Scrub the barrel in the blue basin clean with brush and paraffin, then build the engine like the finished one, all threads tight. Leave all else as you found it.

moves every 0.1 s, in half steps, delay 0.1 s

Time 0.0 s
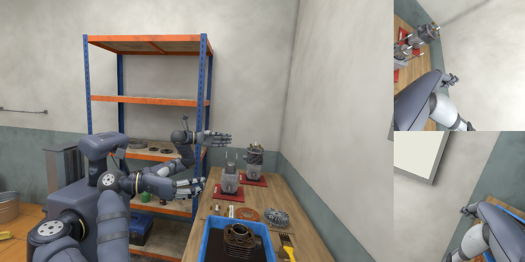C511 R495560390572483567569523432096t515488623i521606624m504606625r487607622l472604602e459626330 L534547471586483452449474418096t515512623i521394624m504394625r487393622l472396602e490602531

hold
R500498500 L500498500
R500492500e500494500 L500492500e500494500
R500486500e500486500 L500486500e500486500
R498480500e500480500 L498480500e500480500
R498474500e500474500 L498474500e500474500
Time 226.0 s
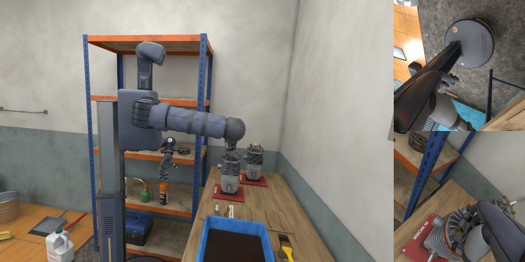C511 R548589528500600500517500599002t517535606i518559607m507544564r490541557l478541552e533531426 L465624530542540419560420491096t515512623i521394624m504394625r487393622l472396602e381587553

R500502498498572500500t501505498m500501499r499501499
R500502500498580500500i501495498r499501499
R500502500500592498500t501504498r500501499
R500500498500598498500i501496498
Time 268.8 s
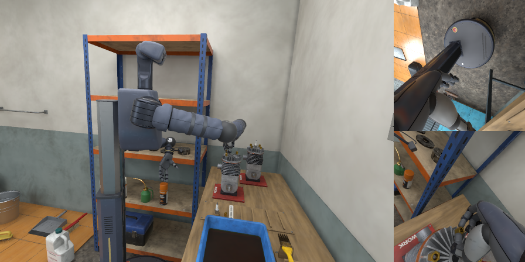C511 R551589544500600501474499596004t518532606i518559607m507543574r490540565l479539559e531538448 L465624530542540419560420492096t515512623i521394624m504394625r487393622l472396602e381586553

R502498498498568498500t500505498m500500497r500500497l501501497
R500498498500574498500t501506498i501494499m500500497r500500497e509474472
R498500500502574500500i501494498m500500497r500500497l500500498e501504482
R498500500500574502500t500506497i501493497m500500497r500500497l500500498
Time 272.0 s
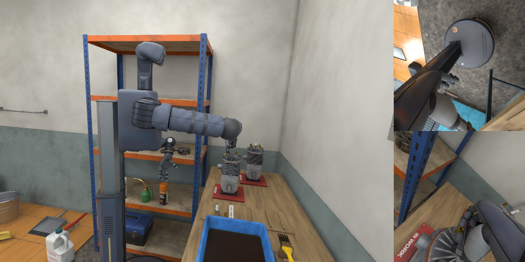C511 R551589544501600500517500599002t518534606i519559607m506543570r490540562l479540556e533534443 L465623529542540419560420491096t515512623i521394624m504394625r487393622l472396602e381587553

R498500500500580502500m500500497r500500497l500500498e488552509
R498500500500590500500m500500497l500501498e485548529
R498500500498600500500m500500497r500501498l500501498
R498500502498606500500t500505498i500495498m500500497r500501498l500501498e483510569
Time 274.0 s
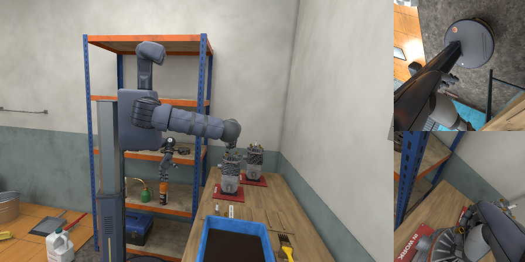C511 R551589543500600500512500599006t518532606i518562608m507543574r491540564l478539558e532536442 L465624529542540419560420491096t515512623i521394624m504394625r487393622l472396602e381587553

R498500502502434500500t500498500i500499500
R498500502502462500500t500501499i500498499m500501499r499500499
R498500500500486500500t500504498i500496498m500500497r500500497l501501498
Rt500507497i501494497m500500497r500500497l501501497
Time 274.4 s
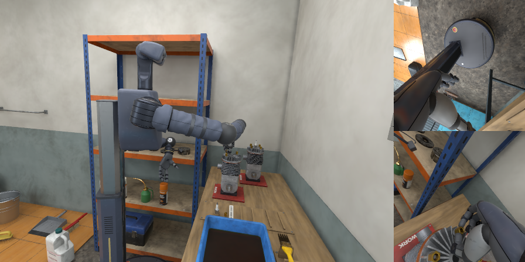C511 R551589544500600500473499596004t518532606i518559607m507543573r490540565l478539559e530540448 L465624530542540419560420492096t515512623i521394624m504394625r487393622l472396602e381587553

Rm500500497r500500497
Rt501506498i501494498m500500497r500500497l501500498
Rm500500497r500500497l500500498
R500500498500510500500t501506497m500500497r500500497l500500498
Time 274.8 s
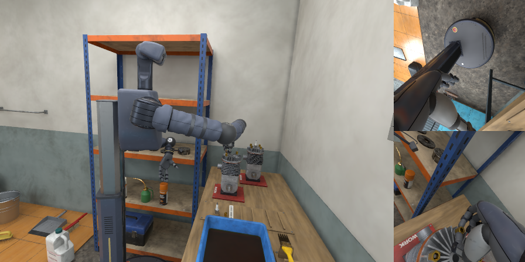C511 R551589544500600500473500596002t517534606i518558607m507543570r490540562l479540556e530540448 L465624530542540419560420491096t515512623i521394624m504394625r487393622l472396602e381587553

R500502498500538500500m500500497r500500497l500500498e509486470
R500502498498564498500t500505498i501495498m500500497l500501498
R500500498500574500500t500504498i501496498m500500497r500501498l500501498
R498500498500574500500l500501498e505484482
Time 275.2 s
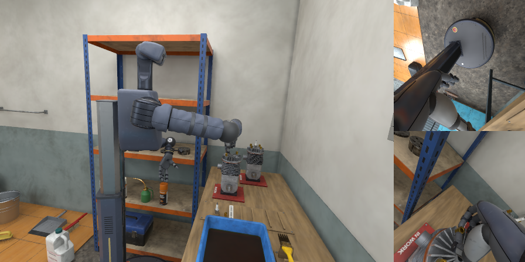C511 R551589544500600500506500600002t518534606i518558607m507543565r490540558l479540553e532537443 L465623530542540419560420491096t515512623i521394624m504394625r487393622l472396602e381587553

R498502498500574500500t500503498i500496498m500501498
R498502498500580500500t500503499i500496498r499502499l500501499
R498500498500588500500m500501500l500501500
R498500498500594500500
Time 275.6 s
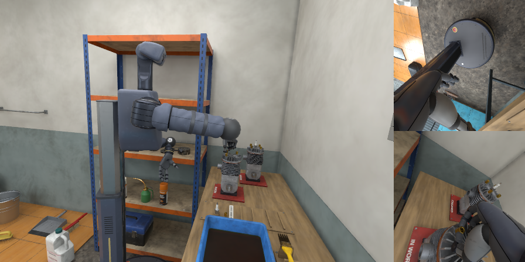C511 R551589543500600500554500584003t518534606i518559607m507544563r490541557l478541551e533534442 L465624530542540419560420491096t515512623i521394624m504394625r487393622l472396602e381587553

R498500500500600500500e485506569
R498500500498606502500
R498500500498610500500e468508595
R498500500498600500500t500502499i500497499
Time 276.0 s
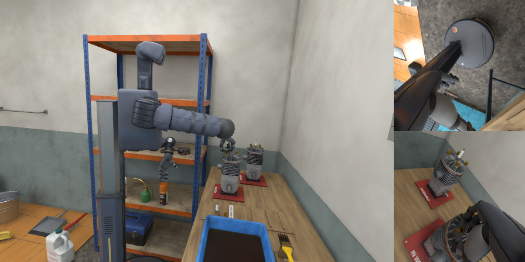C511 R550589543500600501597500526003t517534606i518559607m507545564r490542557l478542551e529536455 L465623529542540419560420491096t515512623i521394624m504394625r487393622l472396602e381587553

R498500500498560500500t500501500i500499500
R498502498498512500500t500499500i500501500
R500502498500454502500t501498500i500503500e518494461
R502502498500412502500t501496501i500504499
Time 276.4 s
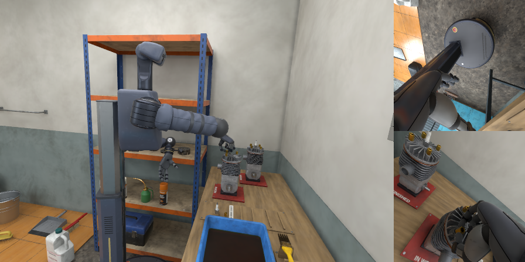C511 R550589543500600500599500486004t517533606i518560608m507545564r490542557l478542551e525537466 L465624530542540419560420492096t515512623i521394624m504394625r487393622l472396602e381587553

R500500498500394500500t500497500e532488411
R500500498500392500500i500503500m500499502r500499502l500499501
R500498500500398500500m500499505l500498504
R500498502500402500500i499501501m500500506r500499506l500499504e512482445
